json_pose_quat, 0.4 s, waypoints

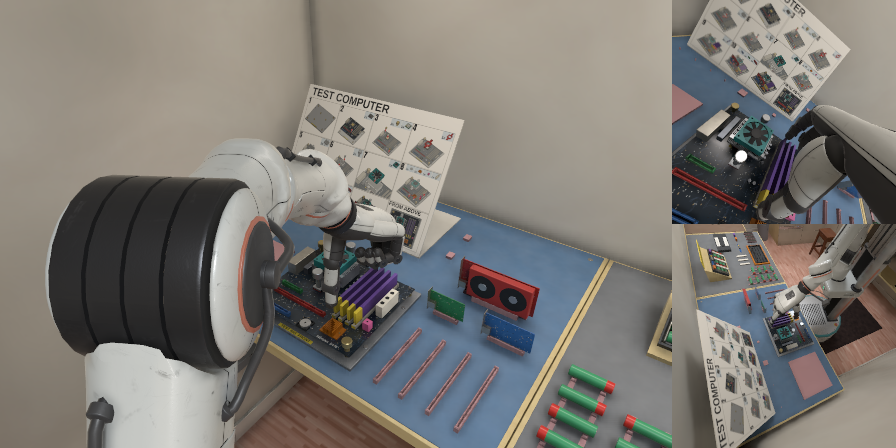R 585 451 74, 0 1 -100, 97 23 0, 86, tips 22 -8 176, 22 138 178, 9 62 106, -14 57 94, -30 55 85. Base. Camera 136 -100 667, 49 67 -56, 79 -61 -4
{"arm": {"position": [0.585, 0.451, 0.074], "rotation": [0.004, -0.619, -0.785, -0.002], "gripper": 0.086, "thumb": [0.022, -0.008, 0.176], "index": [0.022, 0.138, 0.178], "middle": [0.009, 0.062, 0.106], "ring": [-0.014, 0.057, 0.094], "little": [-0.030, 0.055, 0.085]}, "base": [0.000, 0.000, 0.000]}

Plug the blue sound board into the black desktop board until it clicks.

{"arm": {"position": [0.587, 0.453, 0.090], "rotation": [0.002, -0.619, -0.785, -0.001], "gripper": 0.084, "thumb": [0.022, -0.004, 0.176], "index": [0.021, 0.138, 0.177], "little": [-0.030, 0.056, 0.085]}}
